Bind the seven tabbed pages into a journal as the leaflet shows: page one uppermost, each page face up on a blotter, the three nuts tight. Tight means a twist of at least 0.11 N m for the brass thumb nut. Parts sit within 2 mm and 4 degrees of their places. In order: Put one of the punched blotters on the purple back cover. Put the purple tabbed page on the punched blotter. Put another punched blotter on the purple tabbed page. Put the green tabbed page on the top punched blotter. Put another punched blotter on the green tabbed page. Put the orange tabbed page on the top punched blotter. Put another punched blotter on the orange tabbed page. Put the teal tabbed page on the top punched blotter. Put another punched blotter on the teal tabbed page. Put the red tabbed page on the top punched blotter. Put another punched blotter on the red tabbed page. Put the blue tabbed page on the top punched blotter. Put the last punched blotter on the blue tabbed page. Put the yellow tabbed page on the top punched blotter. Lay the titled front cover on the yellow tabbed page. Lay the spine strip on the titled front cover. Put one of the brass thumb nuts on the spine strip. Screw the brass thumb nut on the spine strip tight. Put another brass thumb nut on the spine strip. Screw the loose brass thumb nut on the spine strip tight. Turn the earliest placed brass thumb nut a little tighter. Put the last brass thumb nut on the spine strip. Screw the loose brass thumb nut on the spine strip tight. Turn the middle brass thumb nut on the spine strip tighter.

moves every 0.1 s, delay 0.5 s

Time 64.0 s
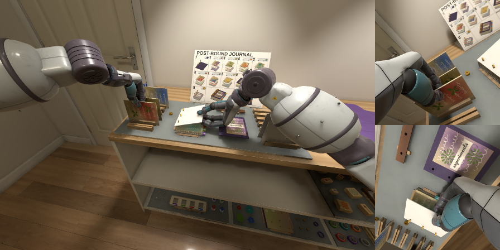C537 R515584375411531534532595498001t521547653i530569655m505568655e626582280 L448574383505598520482520404001t521454653i530432655m505433655e343532283

hold
R502500500 L500498500m500504499
R504500499499500499500 L500495500
R508500498499500497500 L500488500
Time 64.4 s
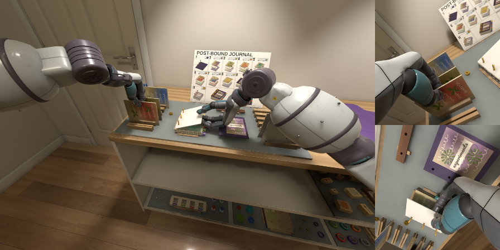C537 R515584375411531534532595498013t521541653i530575654m505575654e626582280 L448574383505598519482520404000t522452652i529433654m506432654e343532283

R512499498499500495500 L500479500
R517498497499500493500 L500468500e503488501
R521496496499499491500e509482499 L500457500e504483502
R526491495501496489500 L501448500500500501500e506482505
R530483494503493488500 L502444500499501501500e508480507
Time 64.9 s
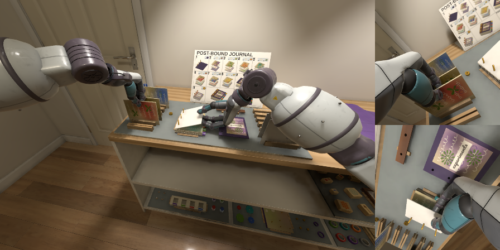C537 R516584375411532534533594497014t521541653i530575655m505575654e627581280 L448573383505598519482520404000t521452652i530433654m506433654e344532283

R535474493505488486500 L508449500497503504500
R539465493508484485500 L514458500495506507500
R543461493510480484500 L524474500492511512500
R546462492511478483500 L533488501489516516500
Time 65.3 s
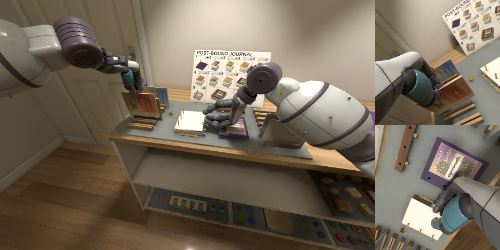C537 R523584374415540533542591496013t521541653i530575655m505575654e630576279 L448561383505598520482520404000t521452652i530433654m506433654e344528283

R547466491511477482500 L540499501487519519500e545472539
R548474490512476481500 L544505500486520521500e553472541
R549481489512475481500 L546506499486521522500e559472540
R550486488513474481500 L546508499485521522500
